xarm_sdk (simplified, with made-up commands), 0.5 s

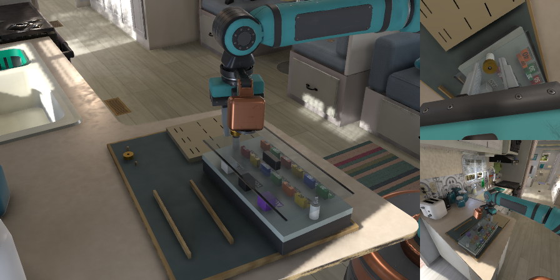R 670 -364 108, 0 0 -100, -78 62 0, 33. Camera 1342 208 608, -61 -60 -51, -69 73 -3
arm.set_servo_cartesian([670.3, -363.8, 107.6, -179.9, -0.1, -128.7])
arm.set_gripper_position(254)

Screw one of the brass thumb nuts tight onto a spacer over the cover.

arm.set_servo_cartesian([670.0, -363.5, 107.5, -179.9, -0.1, -92.2])
